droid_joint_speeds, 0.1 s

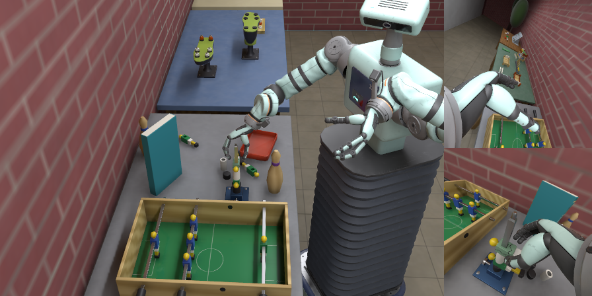R joints 48 26 -38 107 54 -109 123, 527 -46 182, 17 41 -89, 92 -40 -1, 38, tips 12 14 104, 20 64 105, 5 65 105. L joints -4 107 43 123 -140 89 -50, 441 386 533, 91 -33 -27, -25 -93 29, 81, tips 13 10 103, 18 -89 104, 3 -89 105. Torso joints 339. Base. Camera 958 1154 1185, -24 -76 -60, -95 32 -3

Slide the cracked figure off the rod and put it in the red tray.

[0.04, -0.13, -0.11, -0.22, -0.19, 0.17, -0.04, 0.68, 0.000, 0.050, 0.000, 0.000, -0.060, 0.000, 0.000, -0.060, 0.000, 0.00, 0.00, -0.01, -0.01, 0.00, -0.01, 0.00, 0.00, 0.000, 0.000, 0.000, 0.000, 0.000, 0.000, 0.000, 0.000, 0.000, 0.000, 0.000, 0.000, 0.00]
